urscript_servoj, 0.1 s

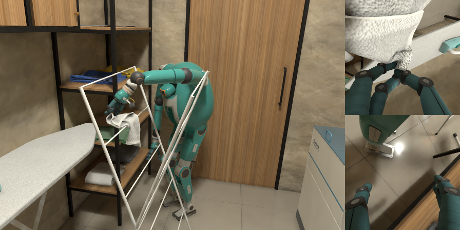R joints 2 32 -62 48 11 6 44, 95 -287 372, 26 29 -92, 94 17 31, 126, tips 0 -75 146, 12 74 147, -12 74 147. L joints 103 62 -93 45 -59 52 26, 739 385 1084, 61 -19 -77, 73 51 45, 0, tips 0 -8 139, 12 -21 144, -12 7 142. Torso joints 472. Camera 1198 1684 1522, -52 -80 -31, -84 54 3
servoj([0.0371, 0.5526, -1.0798, 0.8324, 0.1933, 0.1091, 0.7755]) # right
rq_move(0) # right
set_thumb([0.000, -0.075, 0.146]) # right
set_index([0.012, 0.074, 0.147]) # right
set_middle([-0.012, 0.074, 0.147]) # right
servoj([1.8058, 1.0862, -1.6230, 0.7784, -1.0299, 0.9084, 0.4584]) # left
rq_move(255) # left
set_thumb([0.000, -0.008, 0.139]) # left
set_index([0.012, -0.021, 0.144]) # left
set_middle([-0.012, 0.007, 0.142]) # left
set_torso([0.472])

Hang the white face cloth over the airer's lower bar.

servoj([0.0366, 0.5528, -1.0791, 0.8333, 0.1930, 0.1084, 0.7749]) # right
servoj([1.7968, 1.0276, -1.6155, 0.7076, -1.0244, 0.9123, 0.4446]) # left
set_thumb([0.000, -0.026, 0.126]) # left
set_index([0.012, -0.003, 0.138]) # left
set_middle([-0.012, 0.024, 0.132]) # left
